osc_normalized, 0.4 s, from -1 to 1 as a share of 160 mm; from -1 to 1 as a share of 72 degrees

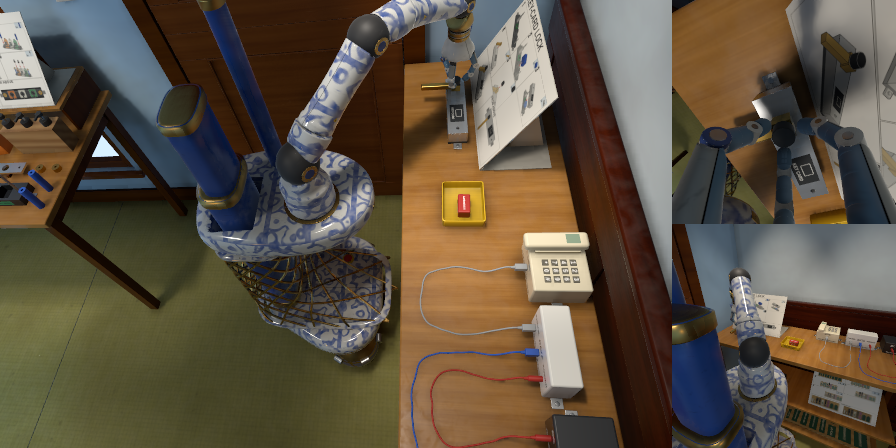R 476 399 86, 1 0 -100, 62 -78 0, 35, tips 0 -25 147, 23 13 147, -22 13 146. Base. Camera 362 -739 1097, -18 52 -84, 98 8 -16

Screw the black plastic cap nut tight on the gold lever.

[0.000, 0.000, 0.000, -0.001, -0.001, 0.005, 0.65, 0.000, 0.039, 0.003, -0.026, -0.015, 0.004, 0.028, -0.011, 0.001, 0.000, 0.000, 0.000]
